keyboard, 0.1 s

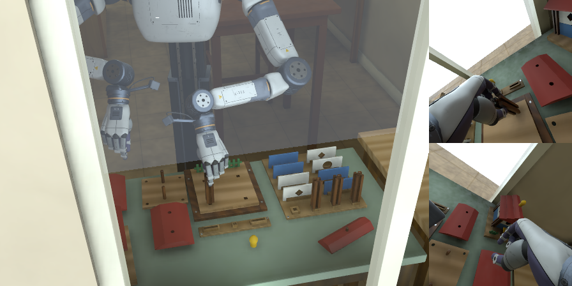R -287 865 1202, 0 100 0, -7 0 -100, 11, tips 15 28 125, 15 65 125, 6 43 74, -10 40 66, -21 39 59. L -55 957 1183, 0 100 -4, -33 3 94, 5, tips 13 -35 124, 18 -67 125, 6 -43 74, -10 -40 66, -22 -39 59. Base. Camera 1066, -2 57 82, 100 4 0

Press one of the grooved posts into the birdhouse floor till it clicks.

R> x1 L> f2 x5
